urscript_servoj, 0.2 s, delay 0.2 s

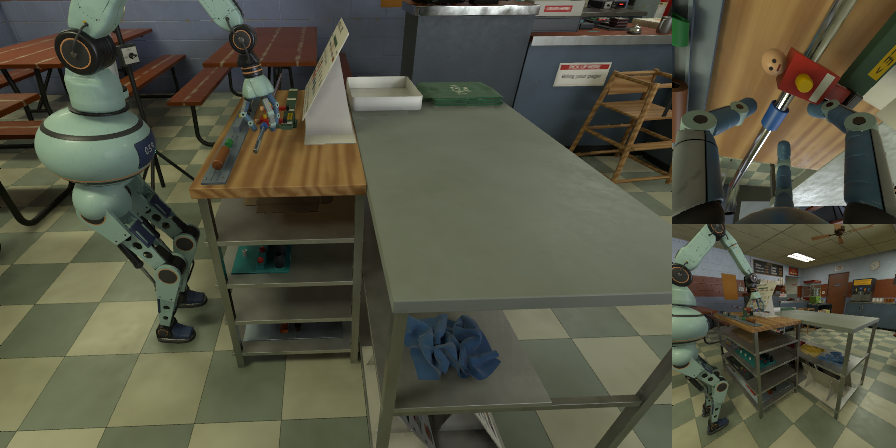R joints 3 25 114 -6 24 5, 477 -36 913, 17 -6 -98, 98 -3 17, 64, tips 0 -43 147, 32 20 147, -35 20 147. Torso joints 286. Base. Camera 645 -1222 1332, 3 83 -56, 100 -4 0
servoj([0.0472, 0.4427, 1.9854, -0.1046, 0.4146, 0.0816])
rq_move(139)
set_thumb([0.000, -0.043, 0.147])
set_index([0.032, 0.020, 0.147])
set_middle([-0.035, 0.020, 0.147])
set_torso([0.286])
set_base([0.000, 0.000, 0.0000])

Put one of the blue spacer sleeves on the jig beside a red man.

servoj([0.0449, 0.4390, 1.9854, -0.1086, 0.4189, 0.0855])
rq_move(121)
set_thumb([0.000, -0.043, 0.146])
set_index([0.043, 0.024, 0.146])
set_middle([-0.038, 0.022, 0.147])
set_base([0.000, 0.000, 0.0001])
